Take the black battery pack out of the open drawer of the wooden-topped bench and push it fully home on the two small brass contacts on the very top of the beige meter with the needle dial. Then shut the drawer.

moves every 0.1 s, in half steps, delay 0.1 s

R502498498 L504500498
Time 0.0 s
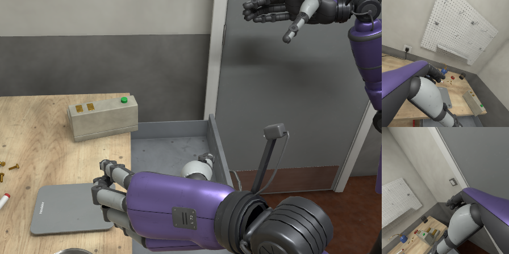C539 R570641573420532449443485581168t526482716i537682718m507683719r478684713l451681680e709729562 L489640395486547587598496517168t526518716i537318718m507317719r478316713l451319680e585712301

R502502498e510496525 L502502498
R502514500e544492562 L500512496e485502491
R504528502e560496581 L502526498e487514489
R504540502e562504578 L502538498e489528493
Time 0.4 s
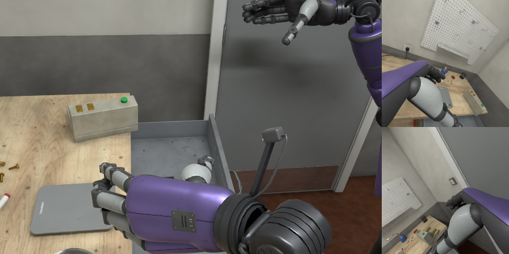C539 R570644573420533450443485581168t526482716i537682718m507683719r478684713l451681680e713728568 L489643395487547587598496517168t526518716i537318718m507317719r478316713l451319680e585713300

R502550500e559508567 L502550498e496538498
R502548498e545512552 L500550496e494538499
R504544498e530516541 L502546498e490536497
R504542500e522518538 L502548498500500498500e485532495
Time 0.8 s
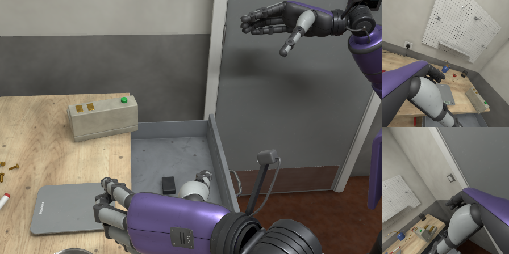C539 R570655573420532450443485581168t526481716i537682718m507683719r478684713l451681680e727730582 L488654395487547587598496517168t526518716i537318718m507317719r478316713l451319680e587722300

R504540500e515518535 L500548500e482530496
R504540500e513518533 L498548500498500498500e482532496
R502538498e507518531 L500546500e481528494
R502538498e507518531 L500546498500500498500e483530494
